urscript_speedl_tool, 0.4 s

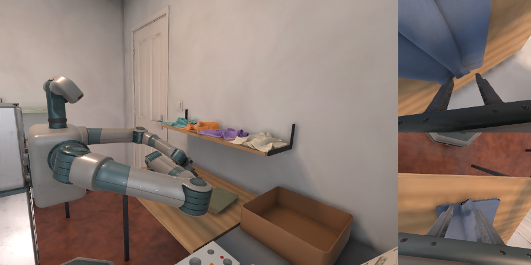R -205 522 989, -4 86 51, -57 -44 69, 59. L -18 518 1270, 35 64 69, -57 -43 69, 59. Base. Camera 564, 1 19 98, 100 -4 0

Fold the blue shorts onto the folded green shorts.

speedl(in_tool([-0.006, -0.032, -0.014, 0.31, 0.03, -0.10]), a=5) # right
rq_move(137) # right
speedl(in_tool([-0.011, -0.026, -0.018, 0.20, 0.00, -0.21]), a=5) # left
rq_move(138) # left
set_base([0.000, 0.000, 0.000])
